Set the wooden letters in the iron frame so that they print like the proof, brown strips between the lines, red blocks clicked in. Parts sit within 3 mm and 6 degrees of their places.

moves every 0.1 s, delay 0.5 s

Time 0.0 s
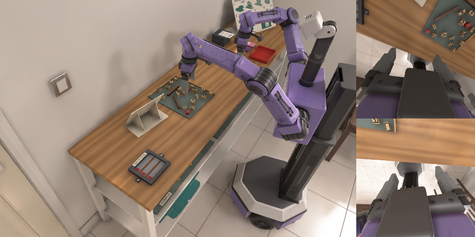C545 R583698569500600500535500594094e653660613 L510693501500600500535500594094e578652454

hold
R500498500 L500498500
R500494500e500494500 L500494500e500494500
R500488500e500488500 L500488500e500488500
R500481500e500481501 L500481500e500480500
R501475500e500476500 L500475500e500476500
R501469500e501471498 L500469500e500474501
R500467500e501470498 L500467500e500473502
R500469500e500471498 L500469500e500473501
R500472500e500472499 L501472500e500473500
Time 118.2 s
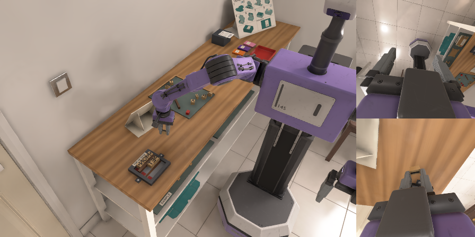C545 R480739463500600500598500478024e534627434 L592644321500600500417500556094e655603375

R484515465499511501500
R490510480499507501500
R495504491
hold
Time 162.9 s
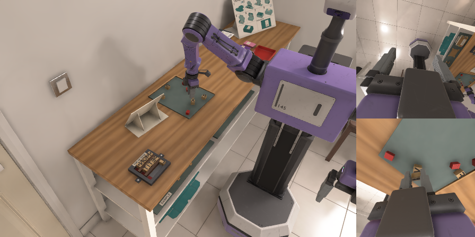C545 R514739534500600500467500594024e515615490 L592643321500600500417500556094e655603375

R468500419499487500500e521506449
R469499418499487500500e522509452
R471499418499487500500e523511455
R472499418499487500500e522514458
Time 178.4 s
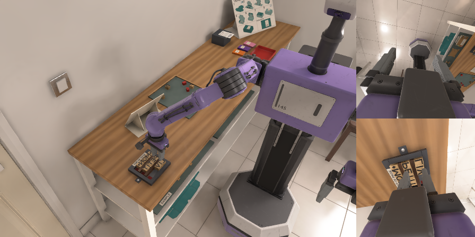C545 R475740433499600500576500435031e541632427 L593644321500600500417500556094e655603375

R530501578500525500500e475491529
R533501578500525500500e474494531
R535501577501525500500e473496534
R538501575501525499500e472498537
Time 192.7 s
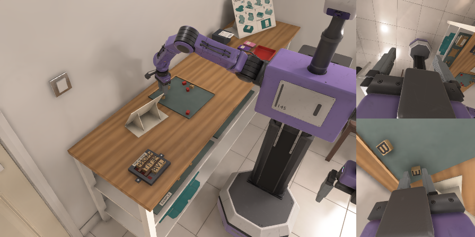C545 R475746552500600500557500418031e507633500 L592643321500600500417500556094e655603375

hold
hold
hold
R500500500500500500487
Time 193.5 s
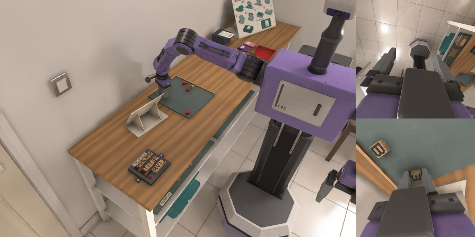C545 R475752552500600500558500419031e506636502 L592644321500600500417500556094e655603375

hold
R500497500
R500491500
R500477500
R500462500e504480484
R500443500e508471478
R501431499e512466475
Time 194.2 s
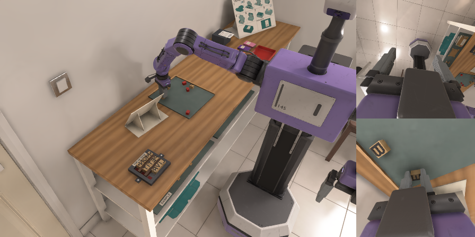C545 R475752552500600500558500419024e506636502 L592644321500600500417500556094e655603375

R501424499e516464476
R501425499e517466478
R500436496499497500500e517471481
R500450489499492499500
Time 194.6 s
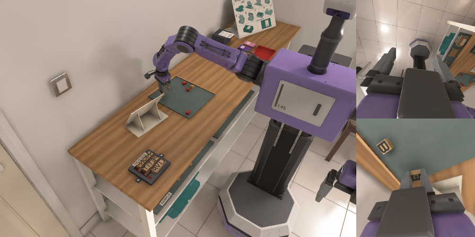C545 R475743552500600500558500419024e507633500 L592643321500600500417500556094e655603375

R499465474500480499500
R497474458500469499500
R496480441500457500500
R496482430500450500500
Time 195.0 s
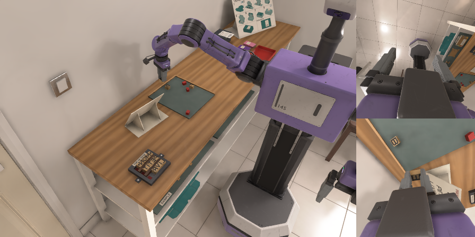C545 R475719552499600500558501419024e511621491 L593644321500600500417500556094e655603375

R497484424500445500500
R496486421500443499500e531480464
R496489420499442499500e531484468
R495491419499441499500
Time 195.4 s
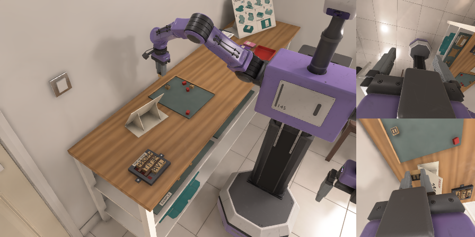C545 R475707543500600500576500435024e517613484 L592643321500600500417500556094e655603375

R495493419499441499500
R496495419500442500500
R496497419499442500500
R495499418499442500500
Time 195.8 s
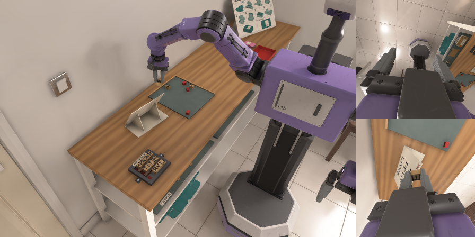C545 R473701518499600501600501492024e527605471 L593643321500600500417500556094e655603375

R495502418499442500500e510500487
R494504418499442500500
R495507419500442500500
R495508419499442500500
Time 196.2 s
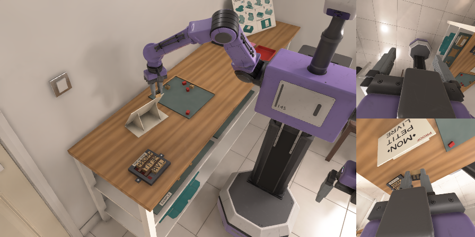C545 R472699491500600501583500556024e537601462 L592644321500600500417500556094e655603375

R496510419499442500500
R496513420499442500500
R496515422499444500500e485520483
R495518426499447500500
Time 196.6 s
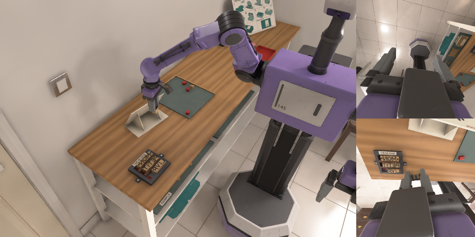C545 R470700464500600501529499596024e541600458 L592643321500600500417500556094e655603375

R496524438499455500500
R497532452499465500500
R498544470499478500500
R499554485499488500500
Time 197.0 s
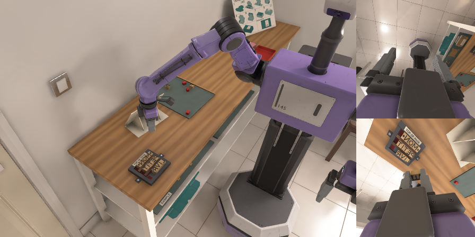C545 R469703437500600501463499593024e539604454 L593643321500600500417500556094e655603375

R499562495
R499564499
R499560501
R499550501
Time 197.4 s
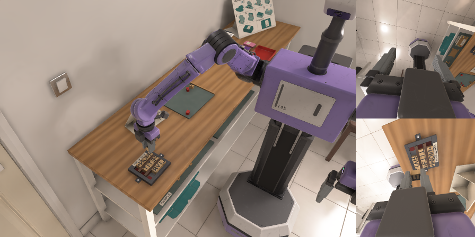C545 R468712417500600501422500563024e533612448 L592644321500600500417500556094e655603375

R500535502
R500520501
R500509501
hold
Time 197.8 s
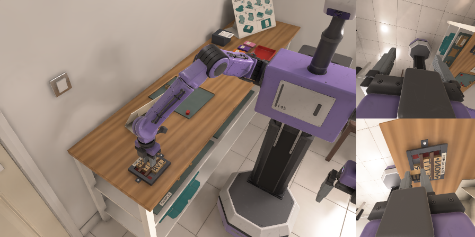C545 R467732414500600500418500557024e527623444 L592643321500600500417500556094e655603375

hold
hold
R501503500
R501506501
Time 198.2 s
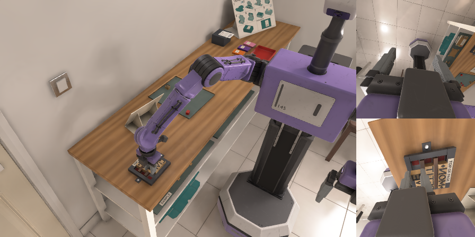C545 R467743414500600500418500558024e523631442 L592644321500600500417500556094e655603375

R501510501
R500512501
R500511500
R500507500
R499503500
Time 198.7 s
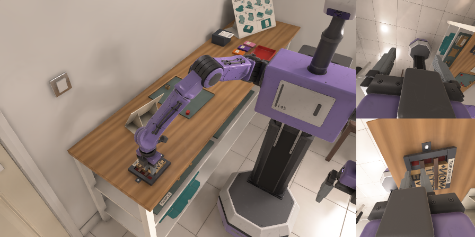C545 R467744414500600500418500558024e523632442 L592644321500600500417500556094e655603375

R499502501
R499504501
R500508501
R500509501
